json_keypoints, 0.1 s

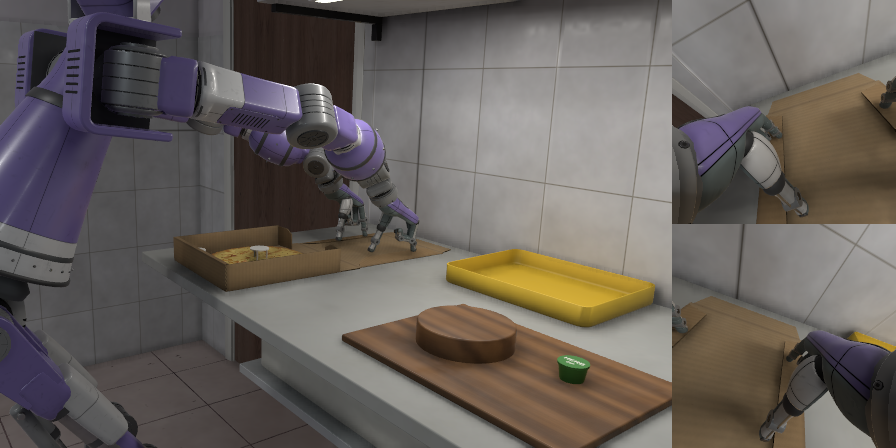R 716 -83 22, -2 17 -98, 97 -25 -6, 70, tips 15 -12 123, 15 102 125, 6 43 74, -10 40 66. L 715 76 23, -2 -17 -98, -97 -25 6, 69, tips 15 12 123, 15 -100 125, 6 -44 74, -10 -40 66. Base. Camera -271 -1152 381, 59 78 -21, 80 -60 3
{"right": {"points": [718.2, -103.3, 140.3, 673.0, -71.5, 24.7, 759.7, -93.7, 19.5], "thumb": [14.9, -12.1, 123.0], "index": [15.0, 101.8, 124.6], "middle": [6.2, 43.1, 73.7], "ring": [-10.0, 40.5, 65.9]}, "left": {"points": [717.3, 96.7, 141.4, 672.5, 64.8, 25.8, 758.3, 87.1, 20.5], "thumb": [14.9, 11.8, 122.9], "index": [15.3, -100.4, 125.3], "middle": [6.1, -43.6, 74.0], "ring": [-9.9, -40.3, 66.0]}, "base": [0.0, 0.0, 0.000]}

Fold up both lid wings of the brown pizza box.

{"right": {"points": [717.3, -110.4, 147.0, 673.1, -77.5, 32.3, 754.8, -98.3, 26.0], "thumb": [15.1, -11.6, 122.7], "index": [15.4, 91.7, 126.7], "middle": [6.2, 43.1, 73.4], "ring": [-10.0, 40.5, 66.0]}, "left": {"points": [717.4, 105.0, 147.0, 674.0, 71.8, 32.2, 755.4, 92.9, 26.3], "thumb": [15.2, 11.6, 122.9], "index": [15.2, -91.6, 127.0], "middle": [6.1, -43.8, 73.7], "ring": [-9.9, -40.3, 66.1]}}
